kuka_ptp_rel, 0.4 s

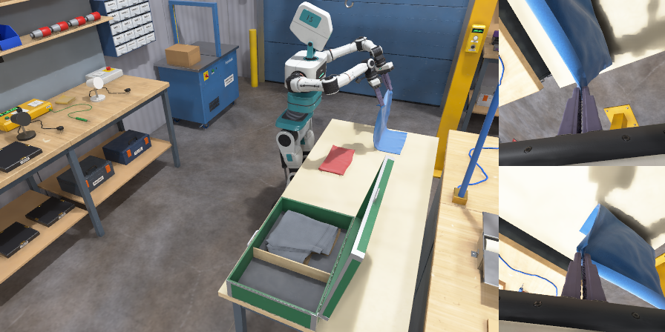R joints 107 29 -88 94 -99 88 -140, 571 -110 323, 45 0 -89, -38 91 -19, 4. L joints 110 33 -93 96 -96 84 -45, 571 136 323, 45 0 -89, -85 31 -43, 4. Torso joints 397. Base. Camera 842 -2290 1319, -40 72 -57, 89 46 -4

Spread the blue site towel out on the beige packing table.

R: PTP_REL {A1 -1.69, A2 1.99, A3 -0.62, A4 5.94, A5 0.27, A6 0.03, A7 2.31}
R: GRIP(0.0)
L: PTP_REL {A1 -1.53, A2 1.63, A3 -0.61, A4 5.05, A5 0.51, A6 0.54, A7 3.27}
L: GRIP(0.0)
